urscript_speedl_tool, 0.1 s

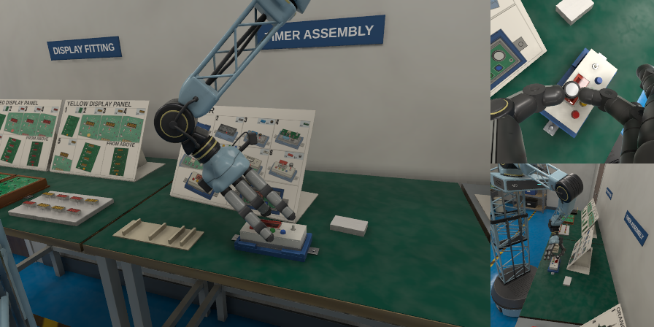R 25 353 676, 62 78 2, 22 -15 -96, 16, tips 0 -22 158, 30 94 176, 0 18 160, -30 98 175. Base. Camera 1216, -2 34 94, 100 5 0

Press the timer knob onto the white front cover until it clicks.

speedl(in_tool([0.105, 0.120, 0.092, -0.14, -0.03, 0.17]), a=5)
rq_move(253)
set_thumb([0.000, 0.000, 0.000])
set_index([0.000, 0.000, 0.000])
set_middle([0.000, 0.000, 0.000])
set_ring([0.000, 0.000, 0.000])
set_base([0.000, 0.000, 0.00])
